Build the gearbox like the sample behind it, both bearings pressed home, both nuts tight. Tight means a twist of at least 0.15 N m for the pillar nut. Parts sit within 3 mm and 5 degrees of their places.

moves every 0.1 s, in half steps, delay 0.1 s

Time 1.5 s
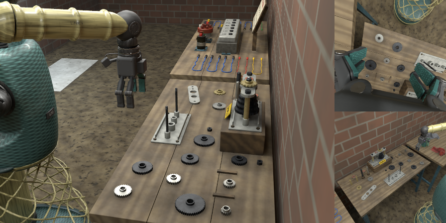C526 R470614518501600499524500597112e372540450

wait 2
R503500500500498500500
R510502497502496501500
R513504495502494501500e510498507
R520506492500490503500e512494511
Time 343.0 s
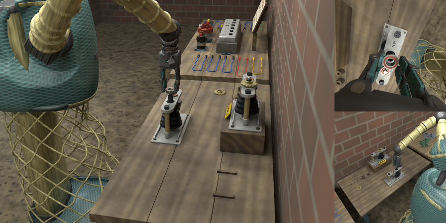C526 R500638600500600500403500523039e442516517

R500500503
R500504503
hold
R500504500
R500506500
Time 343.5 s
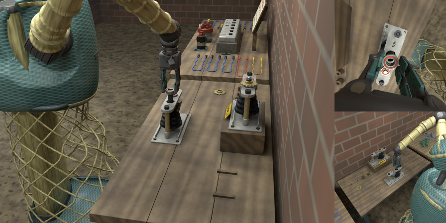C526 R501639600500600500403500523039e443516517

R499510502
R500510503
R500508503
R499508502
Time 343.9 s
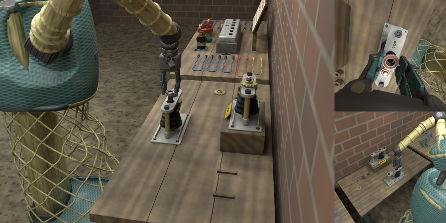C526 R501641600500600500403500523039e444517518

R500510500
R500510500
R499510502
R499510502
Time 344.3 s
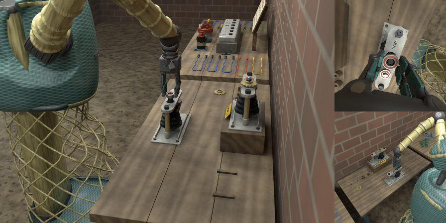C526 R501643600500600500403500523039e445517518

R499508502
R499508502
R500508500
R500510500
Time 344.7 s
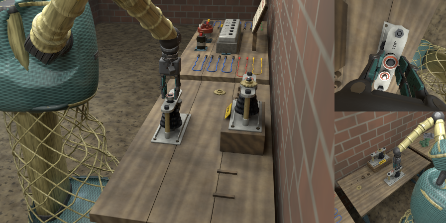C526 R500646600500600500403500523039e447518519

R499510502
R499508502e505508496
R500508500
R500508500
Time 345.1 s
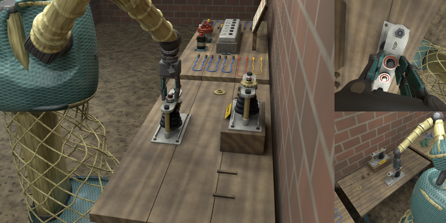C526 R500648600500600500403500523039e448519519

R499508502
R499508502
R499500502
hold
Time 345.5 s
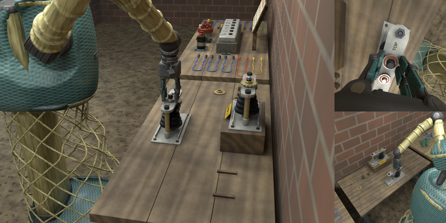C526 R500649600500600499403500523039e449519519

hold
R500498500
hold
hold
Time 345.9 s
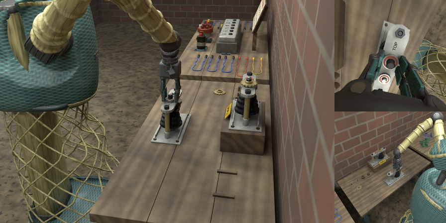C526 R500649600500600500403500523039e448519519

hold
R500498503
hold
R499500502
R499504502
R499508502
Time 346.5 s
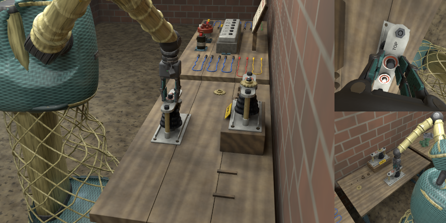C526 R500649600500600500403500523039e449519519

R499508502
hold
hold
R499500502500500500510
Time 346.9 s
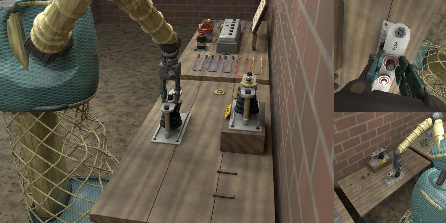C526 R500650600500600500403500523039e450519520

R499500502500500500508
hold
R502498501
hold
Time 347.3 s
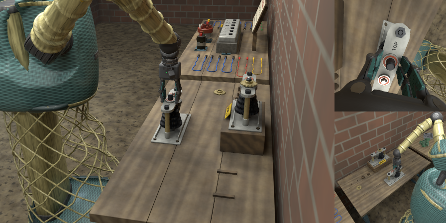C526 R500650601500600500403500523047e450519520

R500490500
R500480500500500500480
R499480502
hold
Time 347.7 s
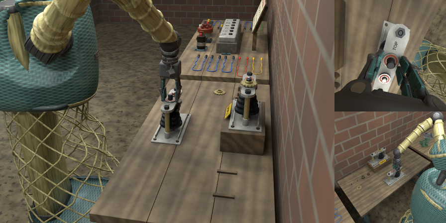C526 R501648600500600500403500523035e448519519

hold
hold
R500506500
R500514500
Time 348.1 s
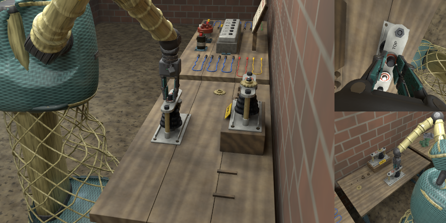C526 R500647601500600500403500523027e448518519

R500518500
R500520500e511512498
R499524502
R499530502
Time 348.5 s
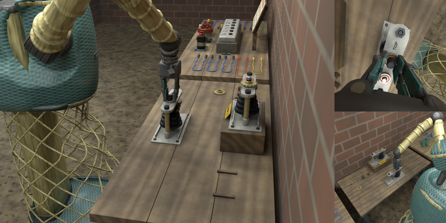C526 R501648600500600500403500523027e449519520

R500534500
R500536500
hold
hold
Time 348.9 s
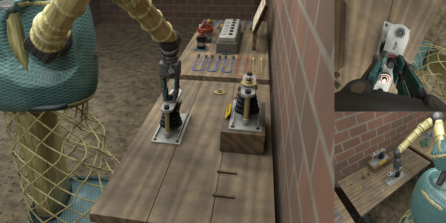C526 R501648601500600499403500523027e449519520

R500524500
R500512500
R500504500
R499496502503500500520
R499494502
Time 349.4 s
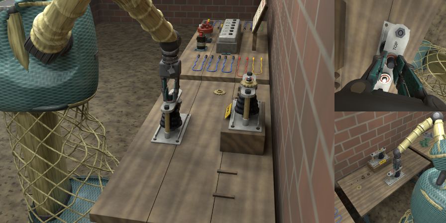C526 R501648600500600500403500523027e449519520

R500496500500500500500
hold
R499500502
hold
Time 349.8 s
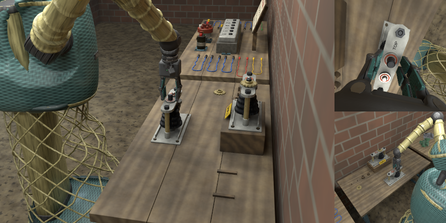C526 R501648600500600500403500523047e448518519

hold
R500508500
R500514500500500500490
R500510500e507510497
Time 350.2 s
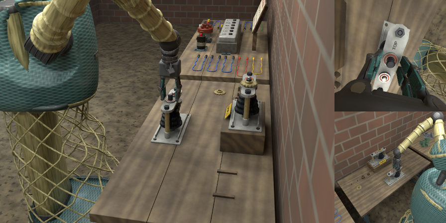C526 R500648600500600500403500523047e448518520

hold
hold
hold
hold
R499498502
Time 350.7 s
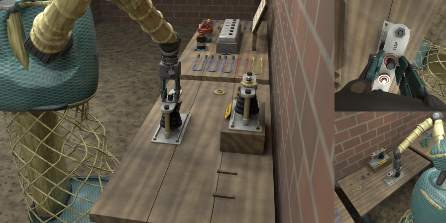C526 R500649600500600500403500523039e449519519

hold
hold
hold
hold
hold
hold
R499496502
hold
hold
hold
hold
hold
R499500502
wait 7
R499500502500500500512
hold
hold
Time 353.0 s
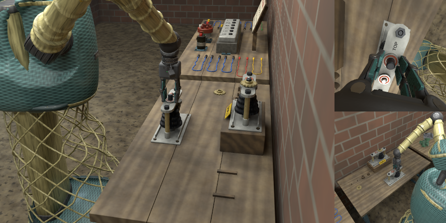C526 R500649600500600500403500523039e449519519

hold
R500496500
R500484500
R502470504
